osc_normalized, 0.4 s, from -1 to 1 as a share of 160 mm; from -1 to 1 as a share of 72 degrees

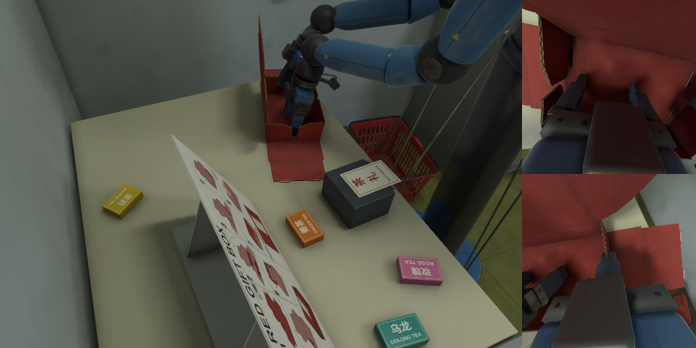R 446 -205 844, 49 5 -87, 11 -99 0, 2. L 419 -54 818, 24 3 -97, 10 -99 0, 80. Base. Camera 467 855 1537, 3 -70 -72, -100 -4 0

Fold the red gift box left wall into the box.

[0.000, 0.000, 0.000, 0.000, 0.000, 0.000, 0.92, 0.018, 0.087, 0.399, 0.003, -0.006, -0.007, -0.61, 0.000, 0.000, 0.000]
